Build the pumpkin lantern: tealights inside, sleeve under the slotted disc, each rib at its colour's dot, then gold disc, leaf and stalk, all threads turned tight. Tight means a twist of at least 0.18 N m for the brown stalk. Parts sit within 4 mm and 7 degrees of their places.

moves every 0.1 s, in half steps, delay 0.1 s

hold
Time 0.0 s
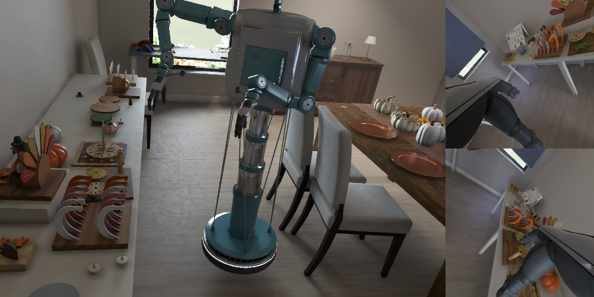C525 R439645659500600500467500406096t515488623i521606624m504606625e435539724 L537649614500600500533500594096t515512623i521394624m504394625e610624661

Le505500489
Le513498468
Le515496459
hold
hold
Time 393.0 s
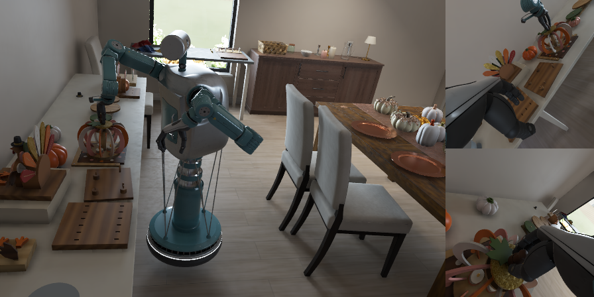C525 R369676668500600500451500587019t515528624i524562626m506563625e372599710 L468654561500600500600500491052t515487624i524420626m507420626e543647583

R500500500500484500500t500499500i500501500m500501500
R500500500500470500500t500499500
R500500500500438500500t500498500i499502500m500502500
R500500500500406500500t500498500i500502500m500503500e493474542
R500500500500392500500t500495500i500506500m500506500
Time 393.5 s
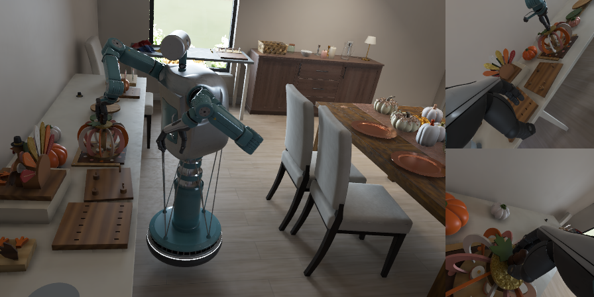C525 R369676668499600500414499550025t515525624i524566626m506566625e372596715 L468654561500600500600500491052t515487624i524420626m507420626e543646583

R500500500500390500500t500496500i500506500e483480572
R500500500501390498500t500499500
R499500502501388498500i500501500e480496598
R499498502500388500500
R502500501500388500500e485512612
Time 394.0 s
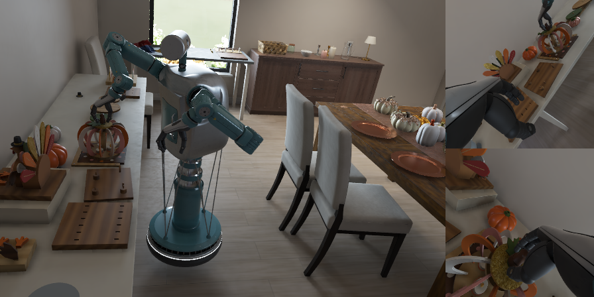C525 R369676668500600501407500463032t515523624i524571626m506570625e367594738 L468654561500600500600500491052t515487624i524420626m507420626e543646583

R500500500498390499500
R498500499498394499500e498518591
R498500501500410500500e508498556
R498498499500430500500
R498500499500442500500
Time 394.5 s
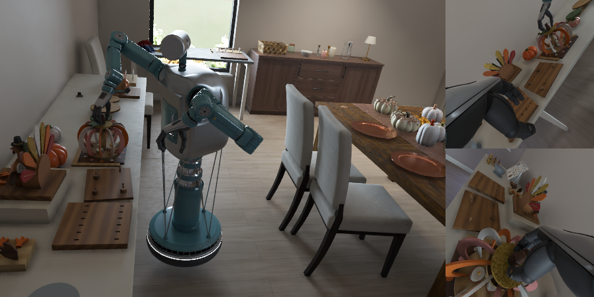C525 R369676669500600500471500404032t515523624i524570626m506570625e367595756 L468654561500600500600500491052t515487624i524420626m507420626e543646583

R498500499500444500500e499506510
R498500499500442500500e485542519
R499500498500442500500e473574522
R500502500500440500500e472586519
R500500500500432500500e474594503
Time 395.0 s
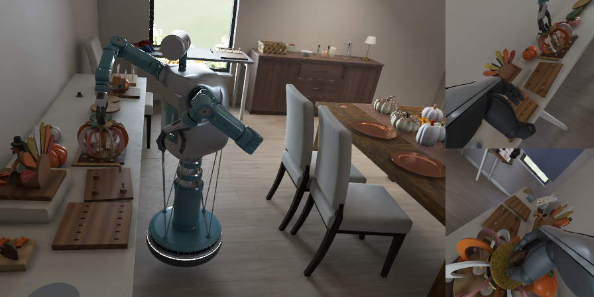C525 R369676668500600500517500401032t515523624i524570626m506570625e364607760 L468654561500600500600500491052t515487624i524420626m507420626e543646583

R499500502500416500500
R499502502500400500500
R501500498500392500500
R502500499500388500500
R502500499500388500500e496516398
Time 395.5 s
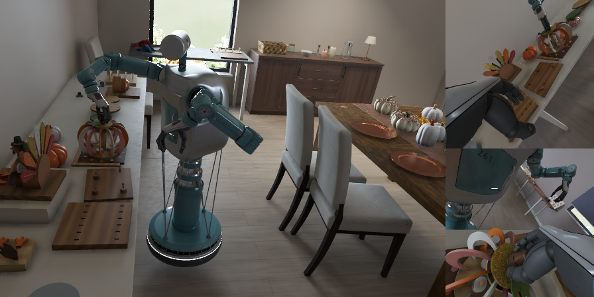C525 R369676669500600500586500449032t515523624i524570626m506570625e359623747 L468654561500600500600500491052t515487624i524420626m507420626e543646583

R500500500500388500500
R500500500499388502500e512494393
R500502500501386502500e520486402
R500500500501386504500
R498500499501388504500e529466423
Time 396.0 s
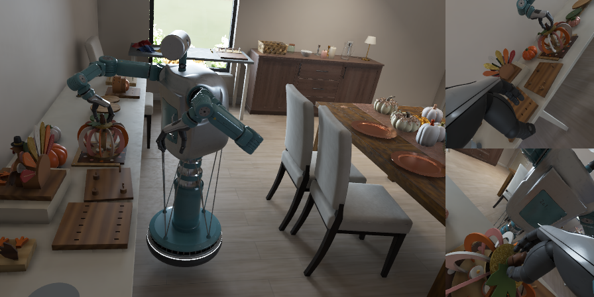C525 R369676668501600499589499546032t515523624i524570626m506570625e361623722 L468654561500600500600500491052t515487624i524420626m507420626e543647583

R498500499501388504500e532448434
R498498501501394502500
R499500502501406502500e515482473
R498500499500428500500
R500500500500462500500
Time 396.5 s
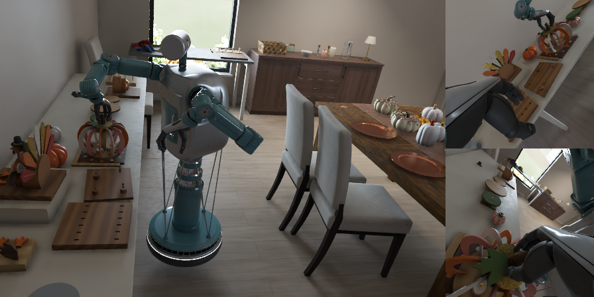C525 R369676668500600500523500597032t515523624i524570626m506570625e366615711 L468654561500600500600500491052t515487624i524420626m507420626e543646583

R500500500500488500500
hold
hold
hold
R500500500499502502500t500504500i500495500m501496500
R498498499499504502500t500505500i500493500m501495500
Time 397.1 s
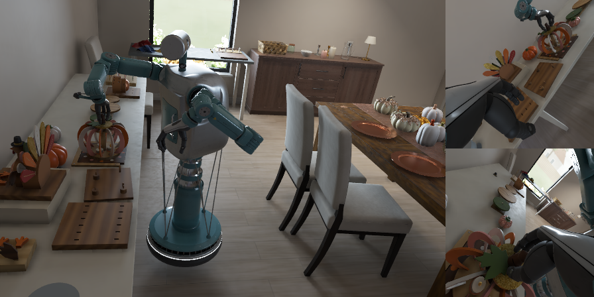C525 R369676668500600500518500598028t515525624i524568626m506568625e367615711 L468654561500600500600500491052t515487624i524420626m507420626e543646583

R498498499500506500500i499493499m500495500
R500498500500508500500t500499500i499493499m500495500
R500500500500516500500i500499500m500495500e500498500
R500500500500532500500t500501500m500499500
R501500498498564499500t500506499i500498499m500499499
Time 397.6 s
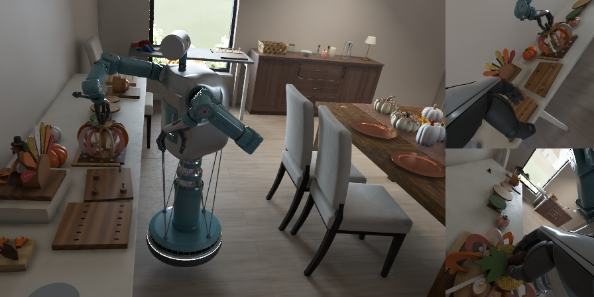C525 R369675668500600500536500593023t515526624i524563626m507564626e366615711 L468654562500600500600500491052t515487624i524420626m507420626e543647583

R500502500498592499500t501510498i499495499m499496498e485510525
R500500500500606500500
R500500500500610500500i499495499e478504558
R500500500499612498500
R500500500499610498500e479496587
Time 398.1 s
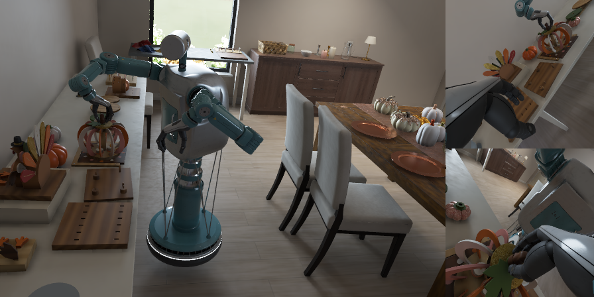C525 R369675668499600500594501533020t515528624i524563626m506563625e362617724 L468654561500600500600500491052t515487624i524420626m507420626e543647583

R500500500500610500500t501509498i499495498m500496498
R498500499500610500500t501508498e490486599
R498500501500612500500t502509498
R498498501498612499500t502510498i499494499m500495499e506472595
R498498501498610499500t502510497i499493498
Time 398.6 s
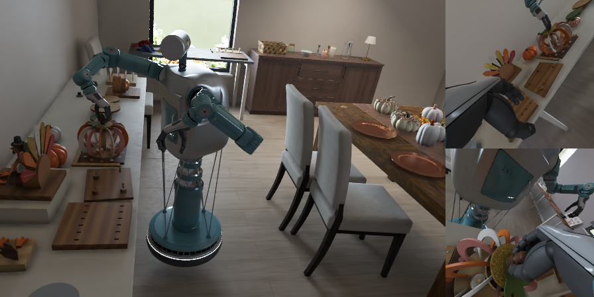C525 R369676668499600500579501439019t515529624i524563625m506564625e360613748 L468654561500600500600500491052t515487624i524420626m507420626e543647583

R500500500498608499500m500494498e524442566
R500500500498596499500t501510498
R500500500500584500500i498493498
R500500500500574500500e550388470
R499498502500558500500e553394456
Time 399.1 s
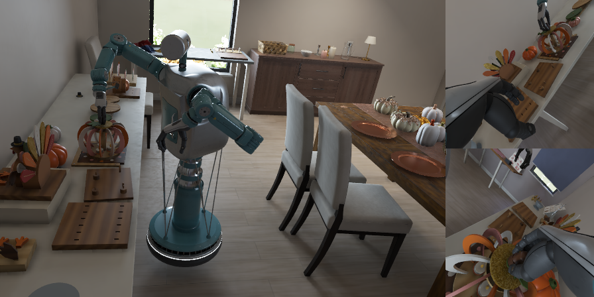C525 R369676668500600500508500400019t514528624i524562625m506563625e368593755 L468654562500600500600500491052t515487624i524420626m507420626e543646584

R499498502500544500500e537434469
R499500502500538500500t502509497i499494498m500496498e516476488
R499500502500538500500t502511497i499493498m500495498e499502504
R500500500500538500500t502509498i499493498e484526514
R500500500500542500500t502509498i498492498e474540518
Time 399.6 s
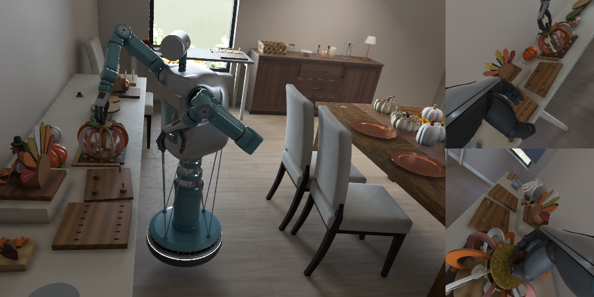C525 R369676668500600500473500404019t515529624i524563626m506564625e372587752 L468654561500600500600500491052t515487624i524420626m507420626e543646583

R500500500500564500500t502508498i498493498e466556510
R500500500500590500500t502510498e466558479
R498500501500606500500
R499498502500612500500
R500498500500612500500e511488391
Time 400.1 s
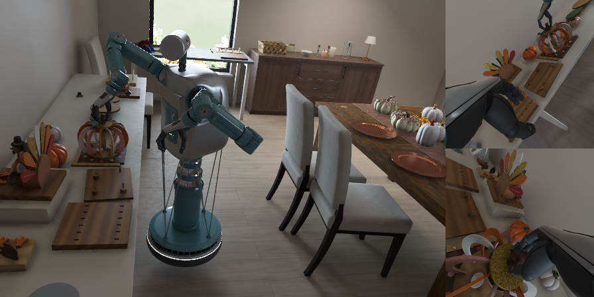C525 R369675668500600500409500459019t515529624i524563626m506563625e366595743 L468654561500600500600500491052t515487624i524420626m507420626e543647583

R500500500500612500500
R500500500500612500500e521498398
R500500500499612502500
R499500502499612502500
R499500502500608500500e517518436
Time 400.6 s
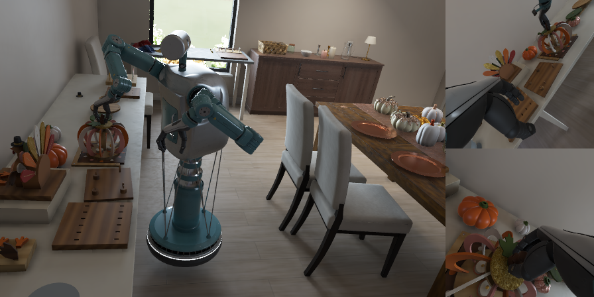C525 R369676668500600499412500547019t515529625i524563626m506563625e370596718 L468654561500600500600500491052t515487624i524420626m507420626e543646583

R500500500500596500500e520508447
R500498500500578500500
R500498500500548500500
Rt501509497i499494498m500496499
Rt501507498i499495498m500497499
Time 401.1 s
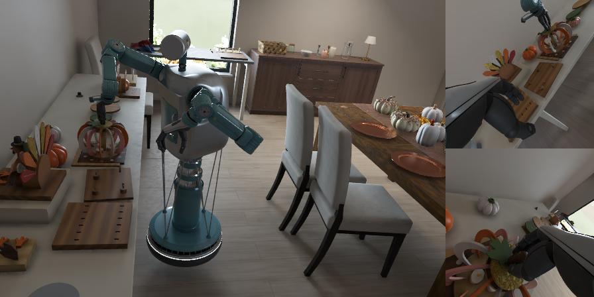C525 R369676668500600500451500587019t515528624i524563626m506563625e372599710 L468654561500600500600500491052t515487624i524420626m507420626e543646583

hold
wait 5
R500498500500498500500t501504499i500497499m500498499
R500498500500494500500t500501500i500499500m500499500
R500498500500484500500t500499500i500501500m500501500
R500498500500472500500t500499500i500502500m500502500
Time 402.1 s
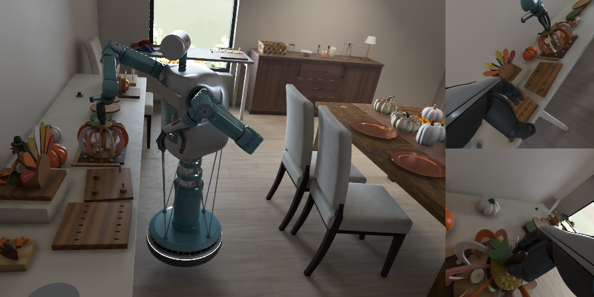C525 R369675668500600500444500583022t515527625i524564625m506564626e372598711 L468654561500600500600500491052t515487624i524420626m507420626e543646583

R500498500500440500500t500498500i500502500m500503500
R500500500500408500500t500498500i500503500m500503500e496474538
R502500501500392500500t500496500i500505500m500505500
R502500501500390500500t500497500
R500500500500390500500t500499500e479488586
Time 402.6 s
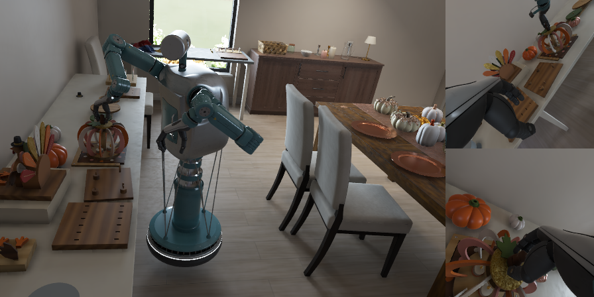C525 R369675668500600500403500523031t515523624i524569625m506570626e370594722 L468654561500600500600500491052t515487624i524420626m507420626e543646583

R500500500500390500500
R500500500500388500500i500501500e480506606
R499500502500388500500
R499498502500388500500e491520609
R499500502500394500500
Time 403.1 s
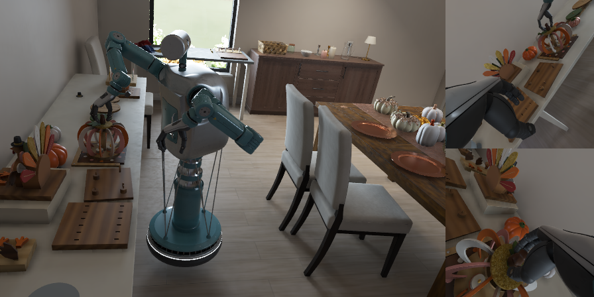C525 R369675668500600501429500430032t515523624i524570625m506570626e366596749 L468654562500600500600500491052t515487624i524420626m507420626e543646584

R498500499498410499500e508500556
R496500499498430499500
R498498499500440500500
R498500499500442500500e497512512
R497500497500440500500e480552520
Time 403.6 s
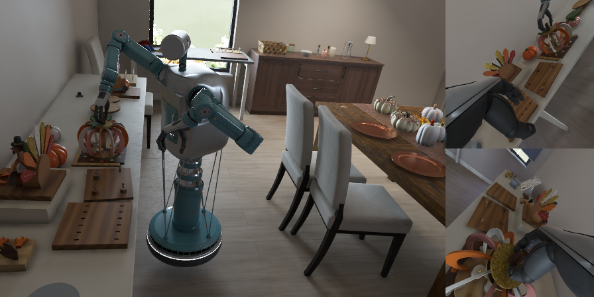C525 R369675668500600500487500401032t515523624i524570625m506570626e368596758 L468654561500600500600500491052t515487624i524420626m507420626e543646583

R499500498500440500500e471580521
R500500500500440500500e473586517
R502500501500428500500e474594497
R499502502500410500500
R499502502500396500500
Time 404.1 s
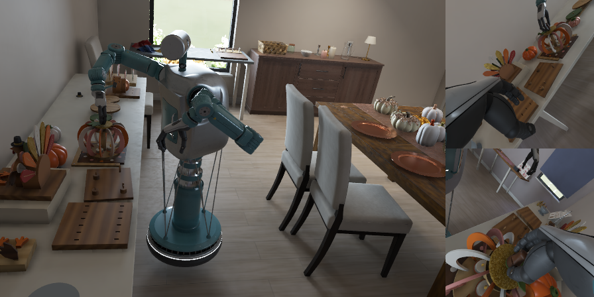C525 R369675669500600501547500412032t515523624i524570625m506570626e361617758 L468654562500600500600500491052t515487624i524420626m507420626e543646583

R501500498499390502500
R502500499499388502500
R502500499500388500500e498512398
R500500500500388500500
R500500500501388502500e515490398
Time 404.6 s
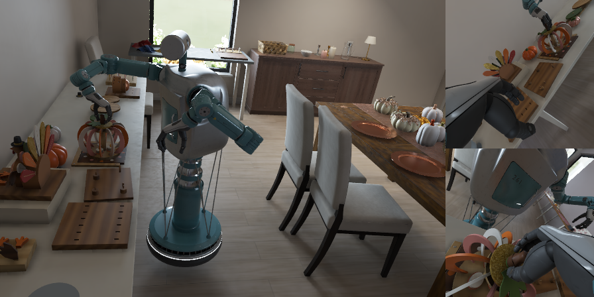C525 R369675668501600499600499491032t515523624i524570625m506570626e359624735 L468654561500600500600500491052t515487624i524420626m507420626e543647583

R500502500501388504500
R500500500501388504500e525478414
R500502500501388502500e530458425
R498500499501388504500e531448438
R498498499501394502500
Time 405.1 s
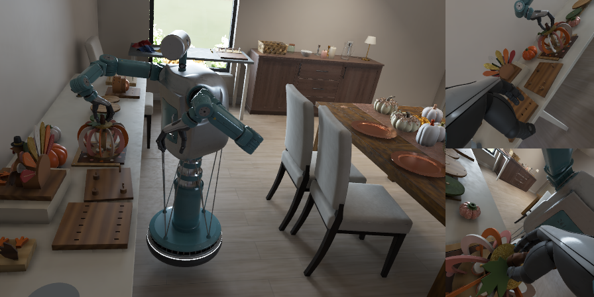C525 R369675668500600499561500579032t515523624i524570625m506570626e365617714 L468654561500600500600500491052t515487624i524420626m507420626e543646583

R498498501501410502500
R498500499499436502500e508490486
R500500500500468500500
R500500500500490500500
hold
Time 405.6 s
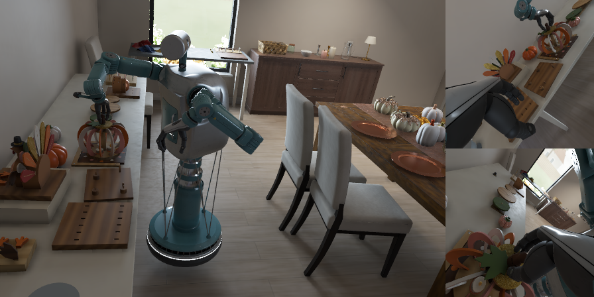C525 R369675668500600500517500599032t515523624i524570625m506570626e367615711 L468654561500600500600500491052t515487624i524420626m507420626e543646583

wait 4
R500502500
hold
hold
hold
R500500500500502500500t500506500i500495500m500494500
R502500501500504500500
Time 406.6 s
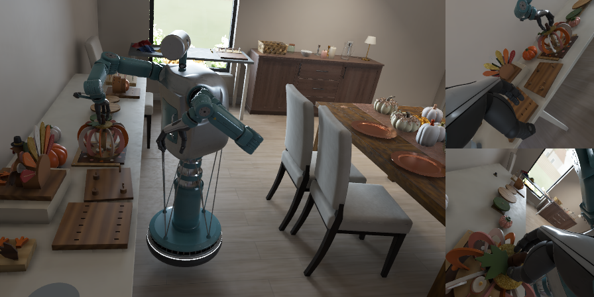C525 R369675668500600500517500598032t515523624i524570625m506570626e367615711 L468654561500600500600500491052t515487624i524420626m507420626e543646583

R502500501500506500500t500505500i500495500m500494500
R500502500500506500500t501500500i500495500m500494500
R500500500500516500500i500495500m500494500
R500500500500532500500t500503499i499499500m500498499
R498502499500564500500t500509498i499499499m500498498e493508512
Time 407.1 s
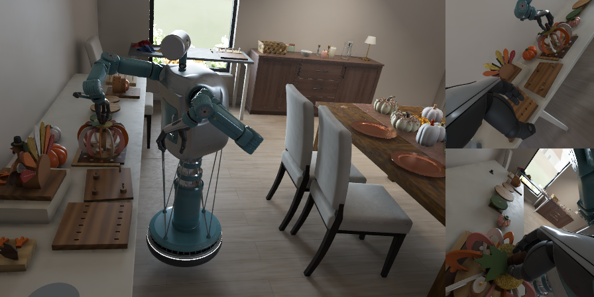C525 R369675668500600500527500596022t515526625i524563626m506563627e366616712 L468654562500600500600500491052t515487624i524420626m507420626e543646583

R498502499500592500500t501514496i499497498m500496497
R500500500500606500500t502513497i499495499m500495498e482506545
R500498500499610498500i499495499m500494498
R499498502501612498500e476500572
R499500502500612500500
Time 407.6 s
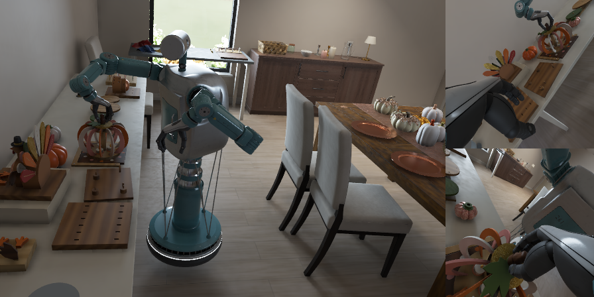C525 R369676668500600500590500543019t514529624i524564625m507563625e362618723 L468654561500600500600500491052t515487624i524420626m507420626e543646583

R500500500500610500500e483492595
R499498502500610500500
R499498502500610500500e497480603
R500500500498610499500e507468599
R502500501498610499500
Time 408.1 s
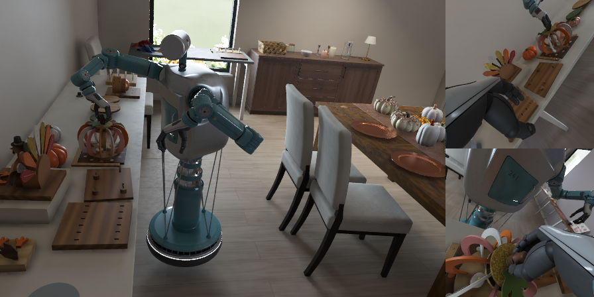C525 R369676668500600501585501447019t514529624i524564625m507563626e360613748 L468654561500600500600500491052t515487624i524420626m507420626e543647583

R501498502498608499500
R502498501498598499500e528430541
R502498499500584500500
R502498499500574500500e550384470
R500498500500560500500e552396454
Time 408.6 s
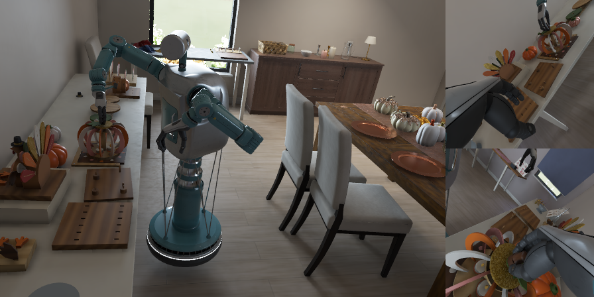C525 R369676668500600500515500401019t514529624i524563625m507563626e368593755 L468654562500600500600500491052t515487624i524420626m507420626e543646584

R499498502500544500500e538432465
R502500501500536500500e517472484
R502500501500536500500t503508498i500497499m499496498e500500500
R502498501500538500500m499495498e488520513
R502500501500542500500t504510497i499495498m500494497e476540519
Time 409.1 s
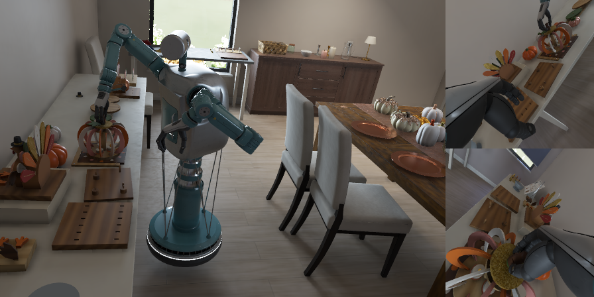C525 R369676668500600500476500403020t514529624i524564625m506564626e372586752 L468654561500600500600500491052t515487624i524420626m507420626e543646583

R502500499501566498500t503511497m500493497e464560509
R500498500500592500500e464562480
R500498500500606500500
R501498498500610500500
R501498498500612500500e513484390
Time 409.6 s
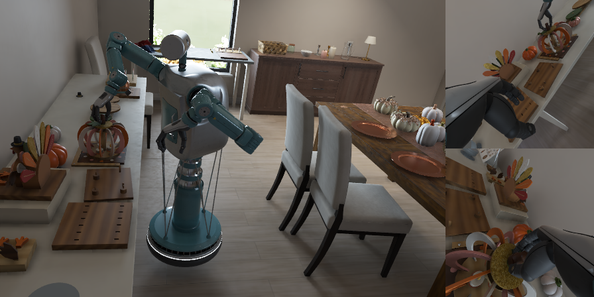C525 R369676668501600500413501450019t515529624i524564625m506563625e366596743 L468654561500600500600500491052t515487624i524420626m507420626e543646583

R500498500501614502500
R500498500502614501500e524494395
R500498500502612501500
R500498500502612501500
R500498500502612501500e518518432
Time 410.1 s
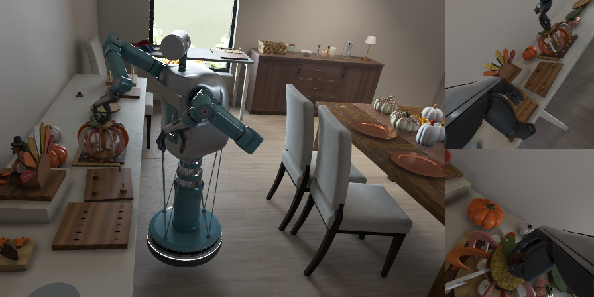C525 R369676668500600499411500545019t515529624i524563625m506563625e370596718 L468654561500600500600500491052t515487624i524420626m507420626e543646583

R500498500502600501500e518512447
R500498500502580501500
R500498500501550498500
hold
hold
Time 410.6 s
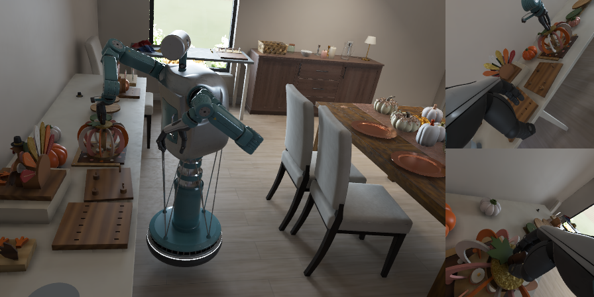C525 R369676668500600499450500587019t514529624i524563625m506563625e373599710 L468654561500600500600500491052t515487624i524420626m507420626e543646583

R500498500502498499500t502509498i500496499m500495498
R500498500502494499500t501503500i500499500m500498500
R500498500501486498500t500499500i500501500m500501500
R502498501500472500500t500499500m500501500
R500498500500438500500t500499500i500502500m500502500e498482522
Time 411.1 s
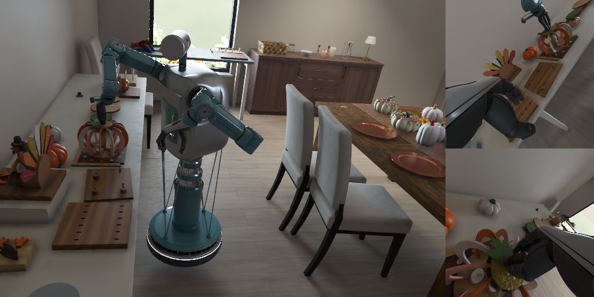C525 R369676668500600500442500581023t514527624i524564625m506564626e372598711 L468654561500600500600500491052t515487624i524420626m507420626e543646583

R500500500501408498500t500498500i500503500m500502500
R502500501501392498500t500496500i500504500m500504500e489474557
R501500502500390500500i500502500
R499498502500390500500t500498500i500502500m500503500
R500500500500390500500e478498596
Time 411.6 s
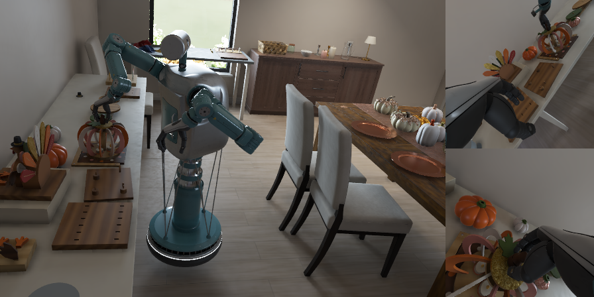C525 R369676668500600500401500513030t514523624i524568625m506569626e369593727 L468654561500600500600500491052t515487624i524420626m507420626e543646584

R500500500500388500500t501500500m500501500
R500500500500388500500i500501501e483518611
R499500502500390500500e490520607
R499500502500394500500i500501500
R498500499498410499500e508500556
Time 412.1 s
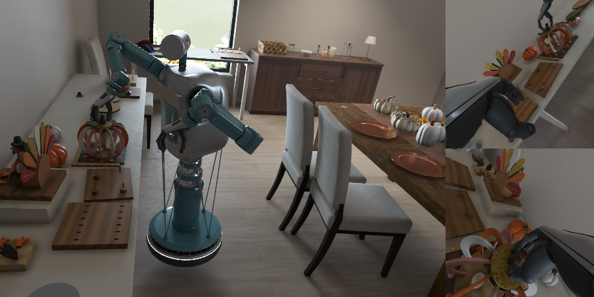C525 R369676669500600501436501424032t515523624i524570626m506570626e366596753 L468654562500600500600500491052t515487624i524420626m507420626e543646584

R497498497498430499500
R499498498500440500500
R498500499500444500500e497510512
R498500499500442500500e482546520
R498500499500440500500e472576526
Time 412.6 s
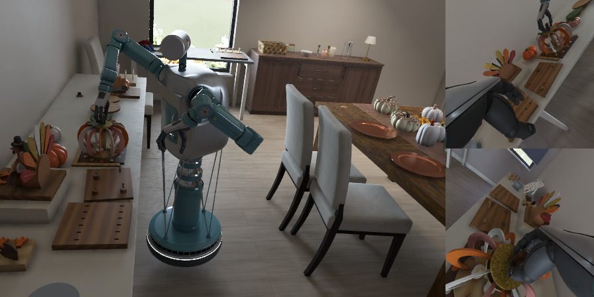C525 R369676668500600500491500400032t515523624i524570625m506570626e366598758 L468654561500600500600500491052t515487624i524420626m507420626e543646583

R500500500500438500500e471592517
R500500500500430500500e473594501 Le500498500
R499502502500414500500
R500502500500400500500
R502500499498390499500
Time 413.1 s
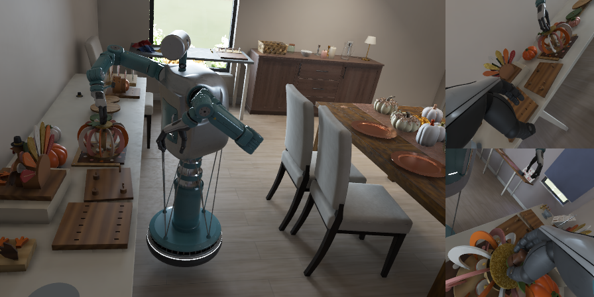C525 R369676669500600501561501421032t515523624i524570625m506570626e360619755 L468654562500600500600500491052t515487624i524420626m507420626e543646583

R502500499498388499500
R500500500500388500500e498514400
R500500500501388502500
R500500500501386502500e515492398
R500502500501386502500
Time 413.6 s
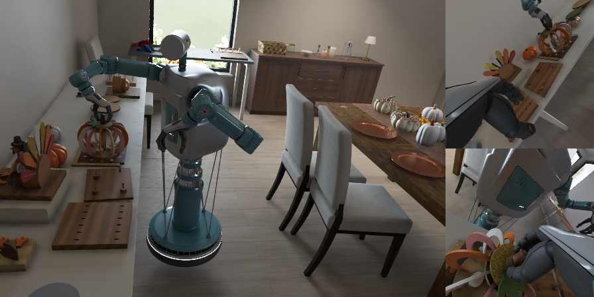C525 R369675668501600499600499499032t515523624i524570625m506570626e359624730 L468654561500600500600500491052t515487624i524420626m507420626e543646583

R498500499501388504500e525480414
R500502500499388504500e528460425
R500500500501388504500e531450438
R498500501501394502500
R498498499502408501500e517478474
